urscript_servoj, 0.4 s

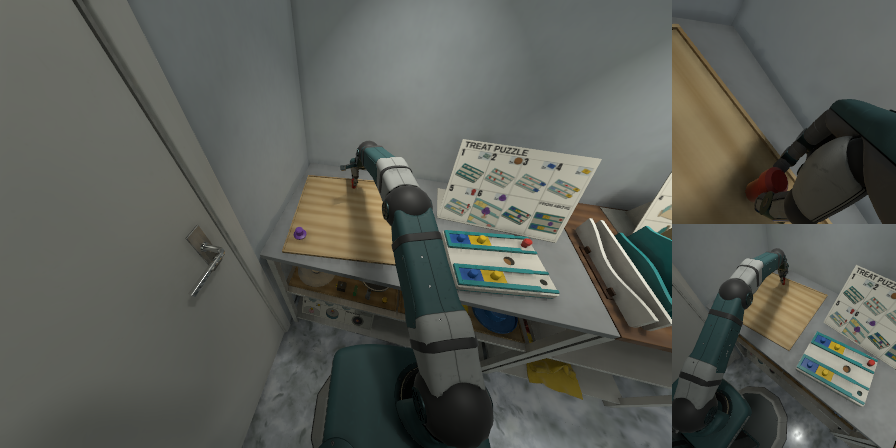R joints -14 63 46 34 0, 811 210 48, 0 0 -100, 97 25 0, 13, tips 15 26 125, 15 63 126, 6 43 74. Torso joints 530. Base. Camera 17 184 678, 64 9 -76, 14 -99 0
servoj([-0.2529, 1.0924, 0.8107, 0.5906, -0.0017])
rq_move(221)
set_thumb([0.015, 0.026, 0.125])
set_index([0.015, 0.063, 0.126])
set_middle([0.006, 0.043, 0.074])
set_torso([0.530])
set_base([0.000, 0.000, 0.0000])

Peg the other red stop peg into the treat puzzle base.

servoj([-0.2423, 1.0029, 0.8543, 0.6377, -0.0031])
rq_move(255)
set_thumb([0.016, 0.034, 0.123])
set_index([0.017, 0.055, 0.124])
set_middle([0.006, 0.044, 0.069])
set_base([0.000, 0.000, 0.0002])
